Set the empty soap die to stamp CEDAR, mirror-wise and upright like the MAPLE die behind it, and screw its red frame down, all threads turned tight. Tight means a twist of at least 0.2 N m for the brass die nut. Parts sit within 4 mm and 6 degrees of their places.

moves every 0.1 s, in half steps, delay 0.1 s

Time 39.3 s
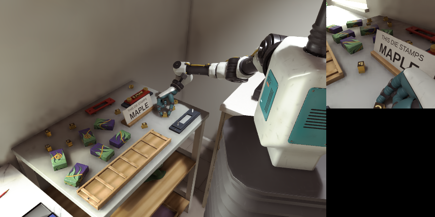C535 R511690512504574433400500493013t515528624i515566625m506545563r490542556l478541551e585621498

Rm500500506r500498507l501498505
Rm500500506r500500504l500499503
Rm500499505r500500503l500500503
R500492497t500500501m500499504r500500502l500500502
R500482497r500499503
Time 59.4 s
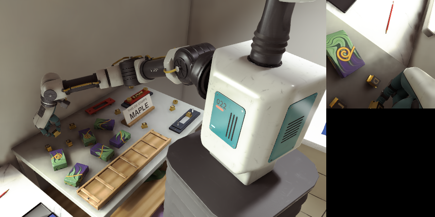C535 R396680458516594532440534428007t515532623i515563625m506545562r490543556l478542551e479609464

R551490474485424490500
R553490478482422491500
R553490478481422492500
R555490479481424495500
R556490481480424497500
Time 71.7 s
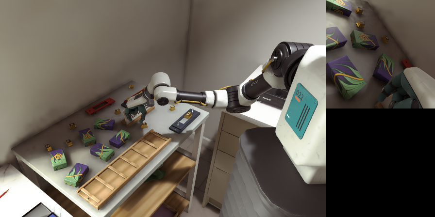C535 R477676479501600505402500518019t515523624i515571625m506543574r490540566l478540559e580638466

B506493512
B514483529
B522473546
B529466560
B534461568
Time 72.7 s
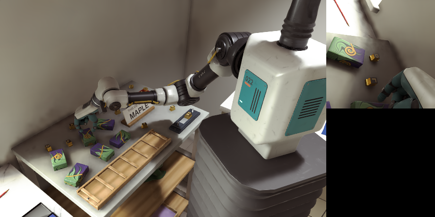C535 R425677458500600505401500488019t515523624i515571625m506543574r490540566l478540559e528638477

hold
hold
hold
hold
hold
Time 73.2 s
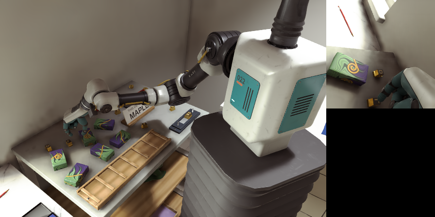C535 R420676452499600505401500483019t515523624i515571625m506543574r490540566l478540559e521638477

hold
hold
hold
hold
hold
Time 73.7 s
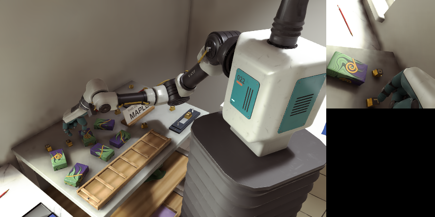C535 R419677453499600505401500483019t515523624i515571625m506543574r490540566l478540559e520638477

hold
R478500495500518500500
R451502491497538500500
R417504483496554499500
R395508478496560499500
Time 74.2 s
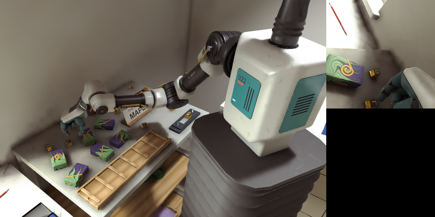C535 R415677453500600504400500494019t515523624i515571625m506543574r490540566l478540559e517640470

R392510476497560500500
R403514477498556503500
R425520482498548503500
R450534489499538502500
R475536493499526502500
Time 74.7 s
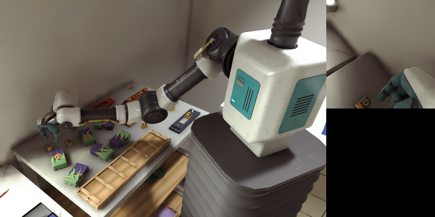C535 R392681448501600500408501538019t515523624i515571625m506543574r490540566l478540559e496634443

hold
R500504497
R503496500502500501500
hold
hold
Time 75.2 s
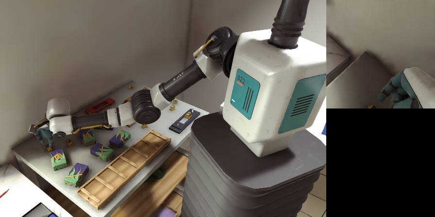C535 R389686447500600500412500548019t515523624i515571625m506543574r490540566l478540559e491630437

R502504497
R504510498
R504516498
R503516500
R503512500
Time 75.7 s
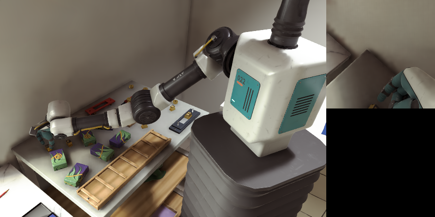C535 R389688447500600500412500548019t515523624i515571625m506543574r490540566l478540559e491630437

hold
hold
R504494498
hold
hold
Rt500511500i500490500
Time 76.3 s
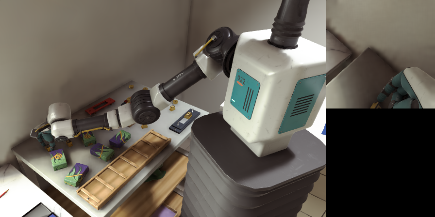C535 R389690447500600500412500548019t515523624i515571625m506543574r490540566l478540559e491629436

R503496500
Rt500510500i501490500
Rt501502499i501497499
Rt502508497i502491497m500500497r500500497l501500498
Rt502515495i502485494
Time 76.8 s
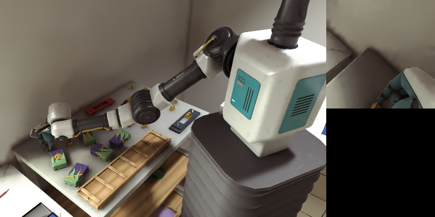C535 R389690447500600500412500548009t515530624i516563625m506544574r490540566l478540559e491629436

R503484500500496500500m500500497r500500497l501500497
R506462499500488500500t502516495i502485495m500500497r500500497
R519450502499470502500m500500497r500500497l500500498
R539458503499448502500m500500497r500500497l500500498
R559472503500432500500m500500497r500500497l500500498
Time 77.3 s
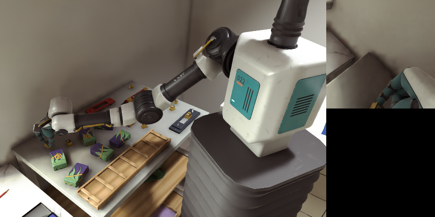C535 R390684447500600500407500537007t515531624i516562625m506544569r490540561l479540555e493632439

R572480503500424500500
R582482503500420500500m500500497r500501497l500501498
R587484503500420500500
R592486504500420500500
R594488503498422499500m500501498r500501499l500501499
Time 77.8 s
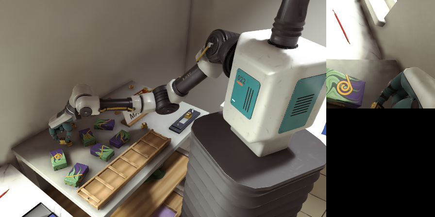C535 R408681448500600501403500476007t515531624i516562625m506544565r490541557l478541552e509639463

R597488503498422499500
R597486503498422499500
R599488504498422499500r499502499
R597488506498420499500
R596490505498422499500
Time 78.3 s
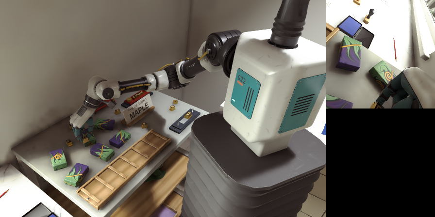C535 R430679449499600501436500423008t515531624i516562625m506545563r490542556l478542551e520627490

R594490503498422499500
R594490503498424499500
R593490505500422497500
R592490506500422497500
R587492506498422499500
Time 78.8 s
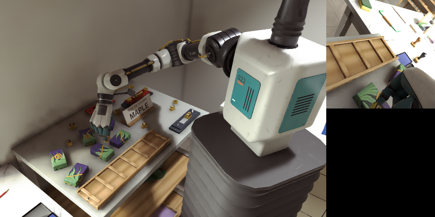C535 R452677450500600500494500400008t515531624i516562625m506545563r490543556l478542551e521608505

R582492506500422500500
R576492504500422500500
R559494503501428498500
R543494501501438498500
R523496500501456498500
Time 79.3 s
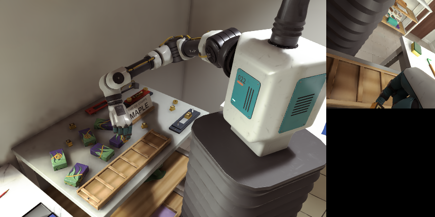C535 R470676451499600500553500415008t515531624i516562625m506545563r490543556l478542551e521604507

R510496500501476498500
hold
hold
hold
hold
hold
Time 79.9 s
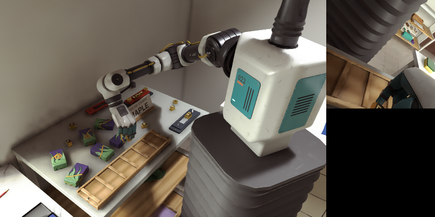C535 R472676452500600500566500424008t515531624i516562625m506545563r490543556l478542551e521610504

R500498497
hold
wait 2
B498498496
B494494486
B486489471
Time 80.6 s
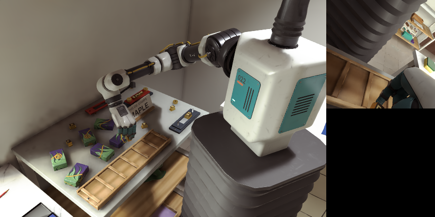C535 R472676452500600500565500424008t515531624i516562625m506545563r490543556l478542551e522611504

B479484456
R508496506499500502500 B473479445
B470476438
R503496500 B468475435
B469477437
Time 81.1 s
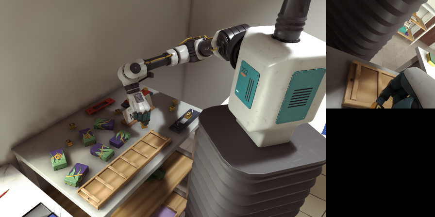C535 R489676479500600500553500415008t515531624i516562625m506545563r490543556l478542551e546609523

B473480444
B478483454
B485488469
B493494485
hold
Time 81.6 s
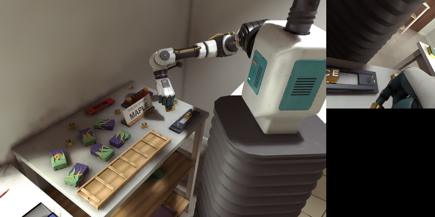C535 R514676506500600500537500407008t515531624i516562625m506545563r490543556l478542551e577611538

hold
hold
hold
hold
hold
